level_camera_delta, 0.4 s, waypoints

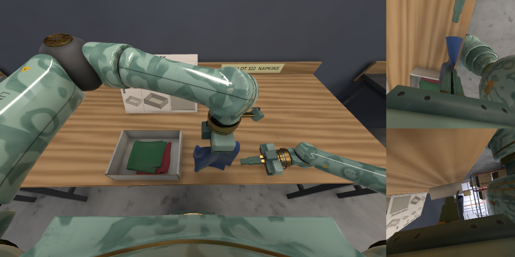R 203 499 193, -94 34 1, -1 1 -100, 0. L 65 355 180, 0 100 -1, 0 -1 -100, 2. Base. Head 0 54. Camera 570, 0 81 58, 100 0 0

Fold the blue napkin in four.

R500500500500500500501 L500500500500500500501 B500500500
